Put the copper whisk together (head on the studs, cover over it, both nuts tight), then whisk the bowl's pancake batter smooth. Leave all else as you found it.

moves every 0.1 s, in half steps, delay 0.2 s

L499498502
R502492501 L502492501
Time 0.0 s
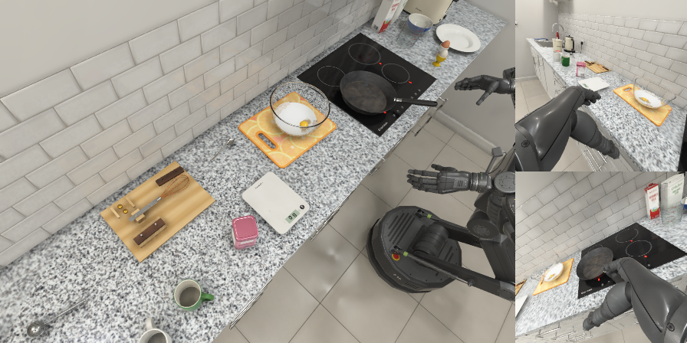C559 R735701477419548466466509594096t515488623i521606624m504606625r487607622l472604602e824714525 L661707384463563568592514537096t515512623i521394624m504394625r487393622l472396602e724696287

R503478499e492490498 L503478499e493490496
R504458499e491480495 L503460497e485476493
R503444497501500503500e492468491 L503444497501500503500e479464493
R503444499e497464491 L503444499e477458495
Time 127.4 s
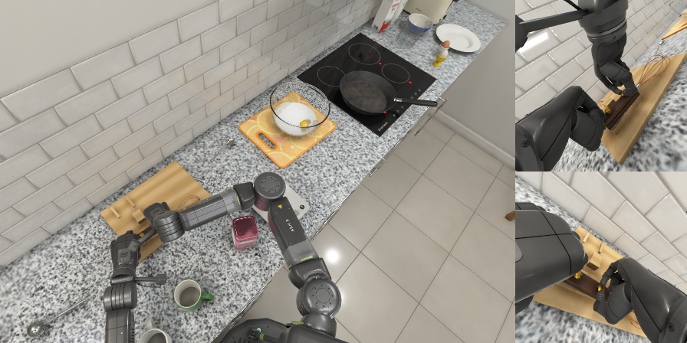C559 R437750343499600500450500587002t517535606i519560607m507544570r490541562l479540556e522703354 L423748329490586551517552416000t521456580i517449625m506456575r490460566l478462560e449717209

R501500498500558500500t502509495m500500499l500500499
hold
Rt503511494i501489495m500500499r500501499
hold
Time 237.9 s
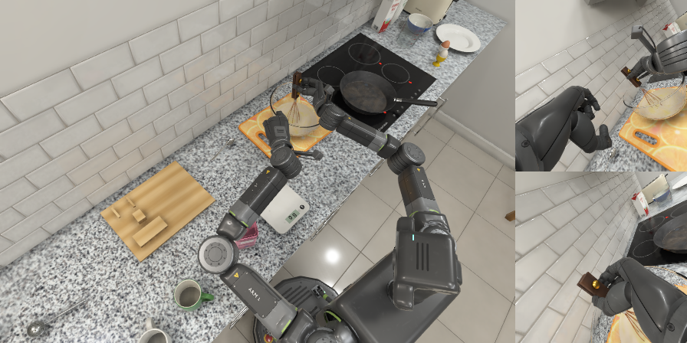C559 R559706478420524555557500582021t515529624i519565625m504565625r488565621l472563609e651710396 L534698412494582557507557418018t517476607i517430608m506456574r490460566l479461559e492697305

hold
hold
hold
Rt502536484i502478492r499498500
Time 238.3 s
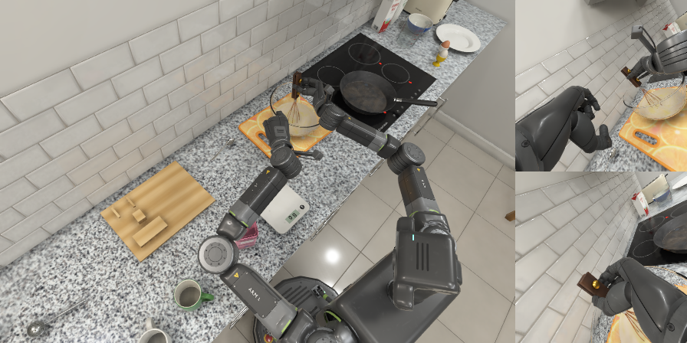C559 R559706478420524555557500582021t515529624i519565625m504565625r488565621l472563609e651710396 L534698412494582557507557418018t517476607i517430608m506456574r490460566l479461559e492697305

hold
hold
Ri498479492r500496499
hold
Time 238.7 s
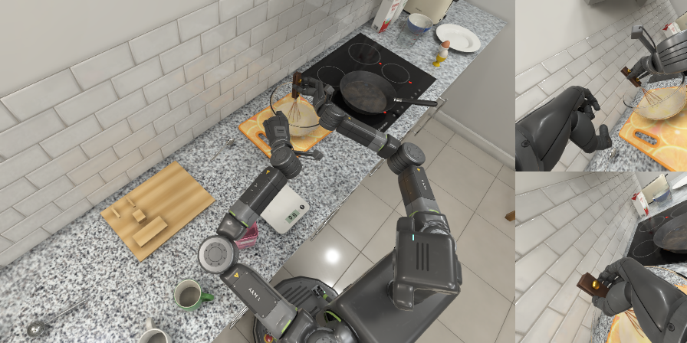C559 R559706478420524555557500582021t514529624i522565625m504565625r487566622l472563609e651710396 L534698412494582557507557418018t517476607i517430608m506456574r490460566l479461559e492697305

hold
hold
hold
hold
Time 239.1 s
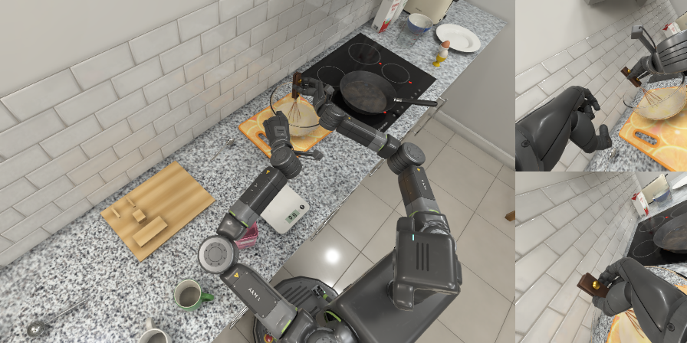C559 R559706478420524555557500582021t514529624i519565625m504565625r487565621l472563609e651710396 L534698412494582557507557418018t517476607i517430608m506456574r490460566l479461559e492697305

hold
hold
R463484425
R444472365e485498502
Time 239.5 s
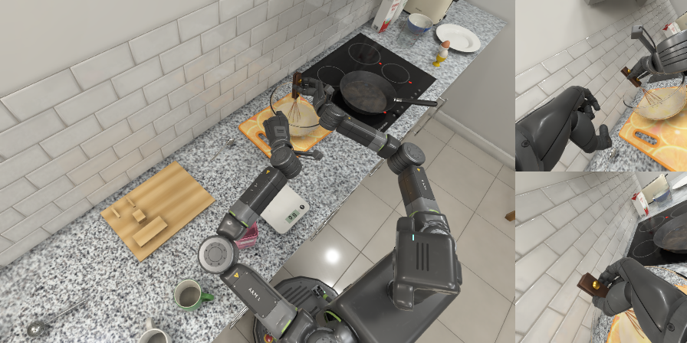C559 R559706478420524555557500582021t514529624i519565625m504565625r487565621l472563609e651710396 L534698412494582557507557418018t517476607i517430608m506456574r490460566l479461559e492697305

R500472372e535496496
R593484443e599494485
R646496529e627494475
R634500588e596492476
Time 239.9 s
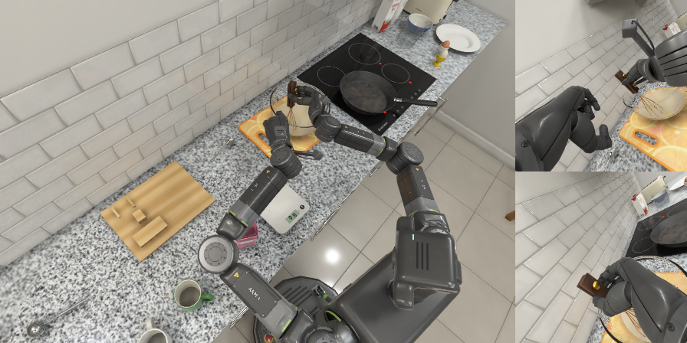C559 R556702459421524556557500582021t513529624i519565625m504565625r487566622l472563609e658710395 L533698412495582557508557418018t517476607i517430608m506456574r490460566l479461559e492697305

R581500635e523492495
R521498651e453490515
R456496633
R417494604
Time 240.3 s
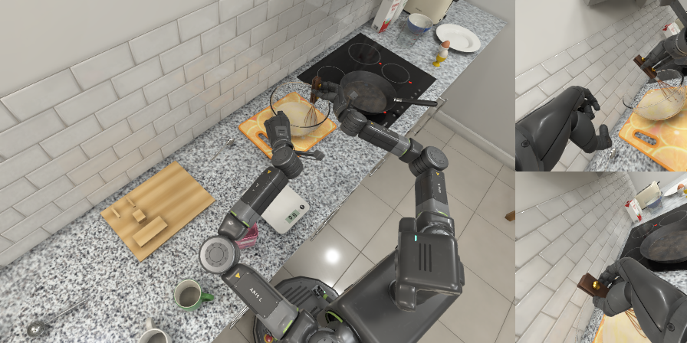C559 R578702478420524555557500582021t514529624i519565625m504565625r487565621l472563609e665708394 L535698412494582557507557418018t517476607i517430608m506456574r490460566l479461559e492697305

R409500536
R428508448e461510503
R447516374e520522496
R440502336t504536484r501496499e516518497
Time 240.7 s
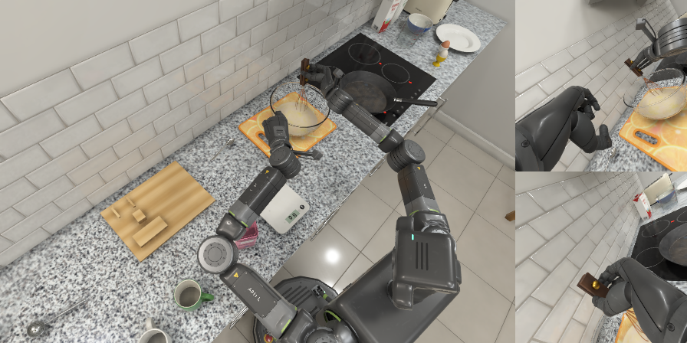C559 R564703494420524555557500582021t514529624i519565625m504565625r487565621l472563609e647708397 L533699412495582557508557418018t517476607i517430608m506456574r490460566l479461559e492697305

R416482327e477508501
R396476404e428496502
R393484514e391488499
R427494605e392482495
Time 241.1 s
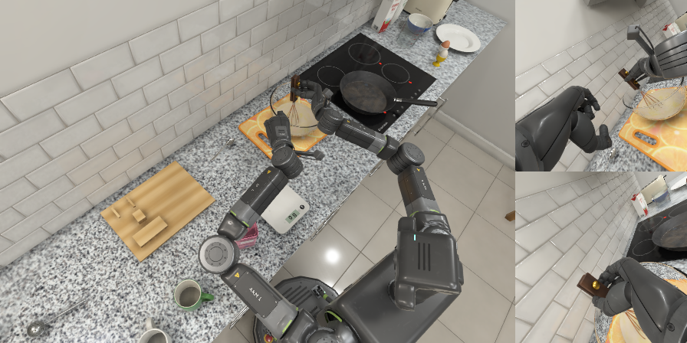C559 R552703464420524555557500582021t514529624i519565625m504565625r487565621l472563609e645710396 L535698412494582557507557418018t517476607i517430608m506456574r490460566l479461559e492697305

R471500631e413482491
R531496629e454480494
R579492615t506536484e494482500
R621492582i501479492l500498500e555492507
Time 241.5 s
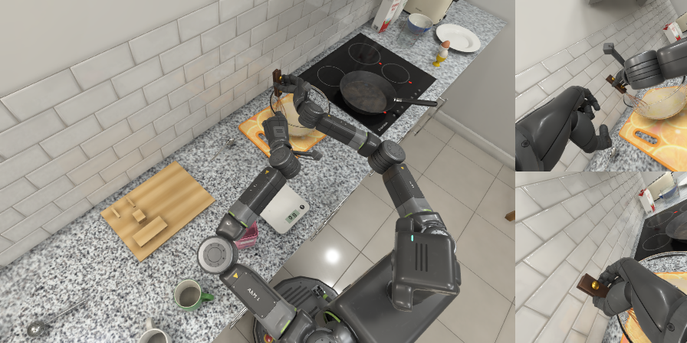C559 R540703483420525555557500582021t514529624i519565625m504565625r488565621l472563609e628706395 L533699413495582557508557418018t517476607i517430608m506456574r490460566l479461559e492697305

R647496538e613508508
R612500470e627518504
R528514400l500501500e589528497
R453516345e544528495
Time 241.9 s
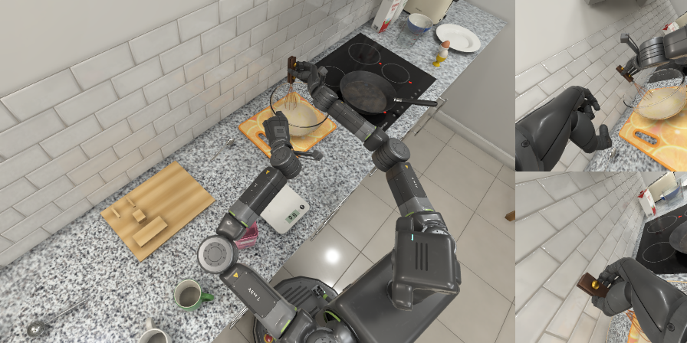C559 R562702497420524556557500582021t515528624i521565625m504565625r488565621l472561609e646707397 L534698412494582557507557418018t517476607i517430608m506456574r490460566l479461559e492697305

R436498312e522520496
R471478321e533506496
R549478398e573498487
R611490493e603494478
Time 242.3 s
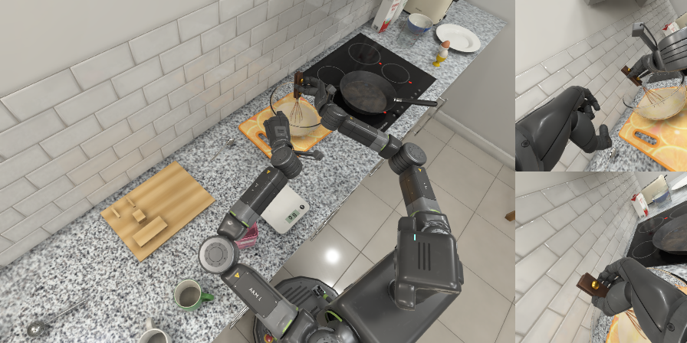C559 R558704468420524556557500582021t515528624i522565625m504565625r488565621l472562609e654710396 L533698412495582557508557418018t517476607i517430608m506456574r490460566l479461559e492697304

R625498583e586494479
R586498628e530492493
R522498643e461494511
R467494638e405490522
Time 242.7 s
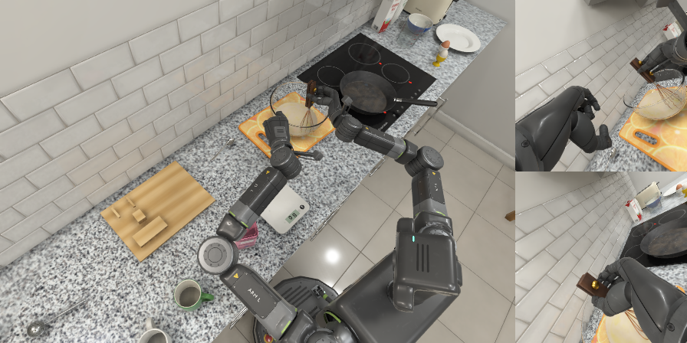C559 R576702469420524556557500582021t515528624i522565625m504565625r488565622l472562609e669709393 L535698412494582557507557418018t517476607i517430608m506456574r490460566l479461559e492697305

R414494607e359486527
R378494575e331480516
R391498512
R440506443
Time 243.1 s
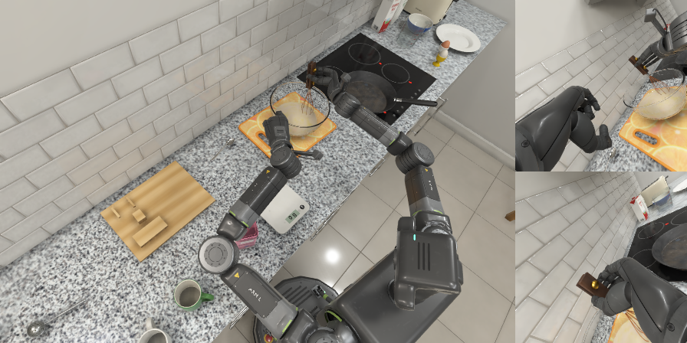C559 R569703494420524555557500582021t516528624i522565625m504565625r488564621l472562609e646707397 L533699412494582557508557418018t517476607i517430608m506456574r490460566l479461559e492697305

R491512396
R506510374e571522495
R493494343
R466480328
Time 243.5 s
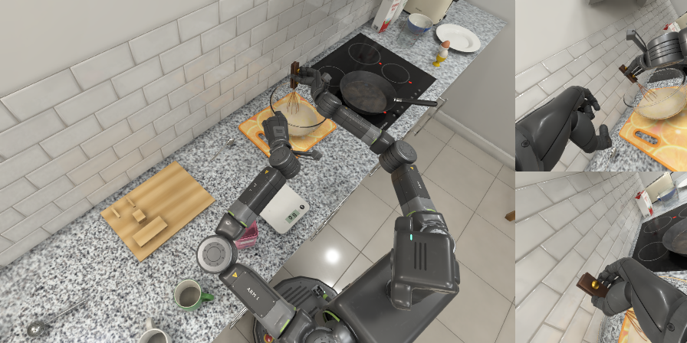C559 R559704485420524556557500582021t516528624i522565625m504565625r488564621l472562609e649710396 L534698412494582557507557418018t517476607i517430608m506456574r490460566l479461559e492697305

R421478398e453500504
R388486496e394490504
R397496581e380484500
R432498615e395480494
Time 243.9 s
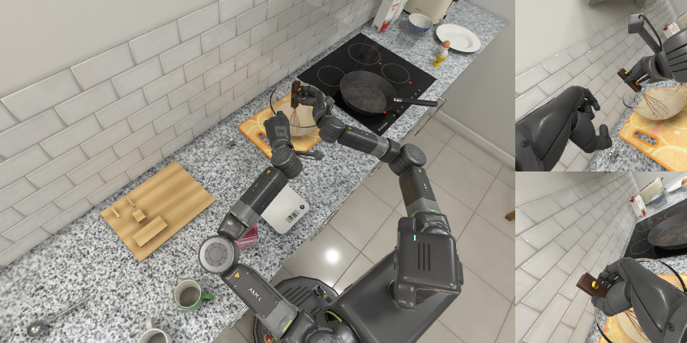C559 R551702461421524556557500582021t515528624i522565625m504565625r488565622l472562609e644710396 L534698412494582557507557418018t517476607i517430608m506456574r490460566l479461559e492697305

R487498628e425478493
R537492629e454476494
R587492609e506484500
R626494578e560496509
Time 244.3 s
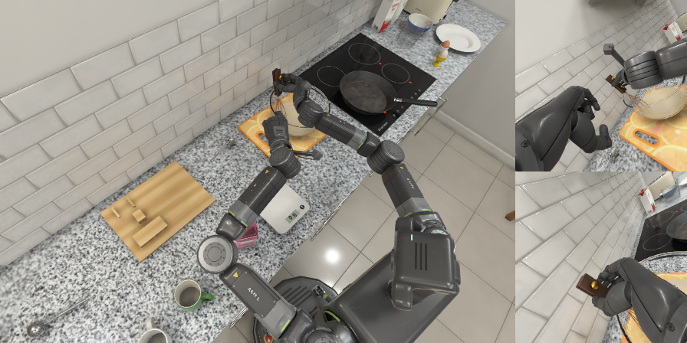C559 R540703484420525555557500582021t515528624i522565625m504565625r488565621l472562609e629706395 L534698412495582557507557418018t517476607i517430608m506456574r490460566l479461559e492697305

R609502513e596514507
R557508440e596524503
R501514385e576528497
R484512384
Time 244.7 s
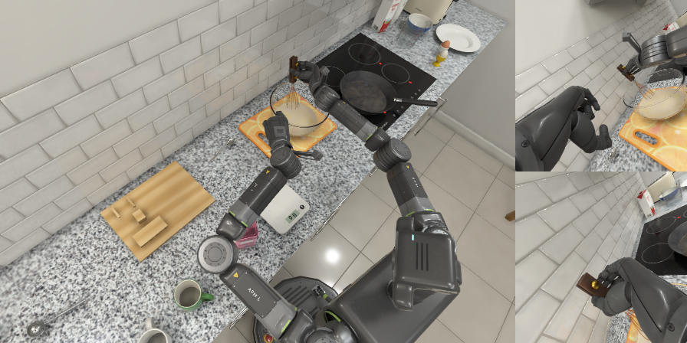C559 R560703495420524555557500582021t515528624i522565625m504565625r488565621l472562609e644708397 L534698412494582557507557418018t517476607i517430608m506456574r490460566l479461559e492697305

R486506426
hold
hold
hold
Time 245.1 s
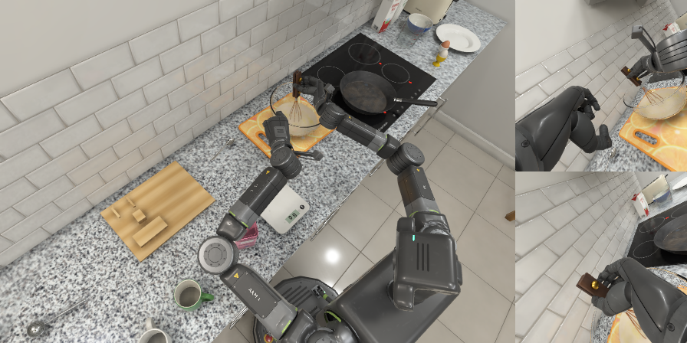C559 R559705478420524556557500582021t515528624i522565625m504565625r488565621l472562609e651711396 L533698412494582557508557418018t517476607i517430608m506456574r490460566l479461559e492697305

hold
hold
R498494493
R499492491
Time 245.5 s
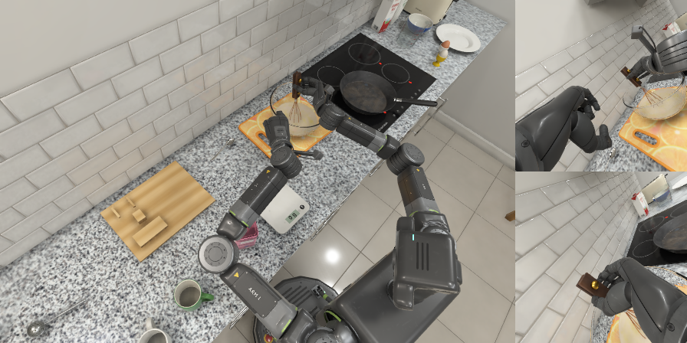C559 R559706478420524555557500582021t515528624i522565625m504565625r488565621l472562609e651711396 L534698412494582557507557418018t517476607i517430608m506456574r490460566l479461559e492697305

hold
hold
hold
hold
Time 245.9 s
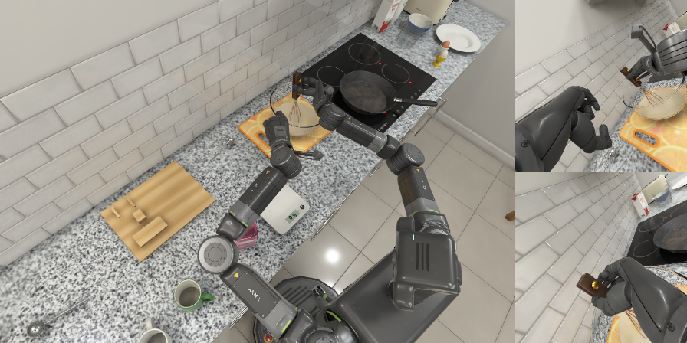C559 R559705477420524555557500582021t515528624i522565625m504565625r488565621l472562609e651711396 L534698412494582557507557418018t517476607i517430608m506456574r490460566l479461559e492697305

hold
hold
hold
hold
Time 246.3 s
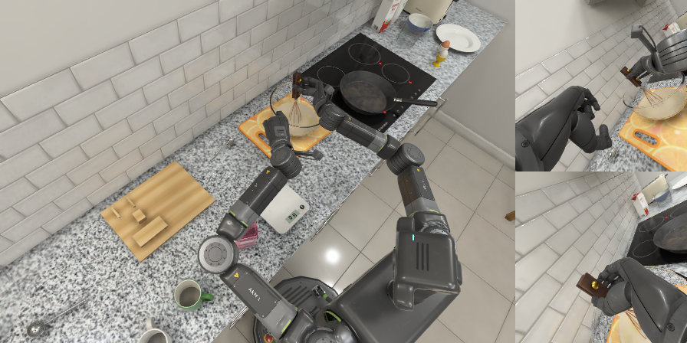C559 R559705477420524555557500582021t515528624i522565625m504565625r488565621l472562609e651711396 L534698412494582557507557418018t517476607i517430608m506456574r490460566l479461559e492697305

hold
Rt504537483i498479492m500489496r500495498l500499500
hold
hold
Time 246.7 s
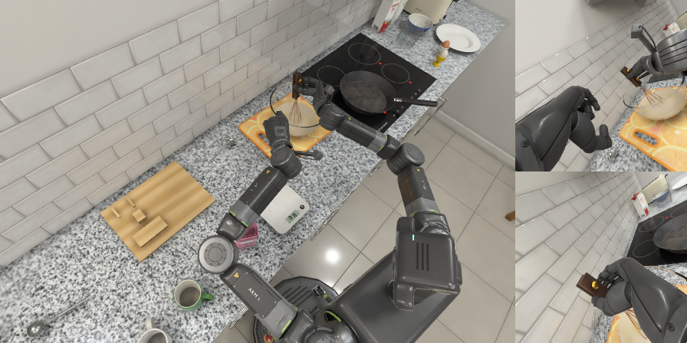C559 R559705477420524555557500582021t515528624i522565625m504565625r488565621l472562609e651711396 L534698412494582557507557418018t517476607i517430608m506456574r490460566l479461559e492697305

hold
Rr501497499l500501500
hold
hold
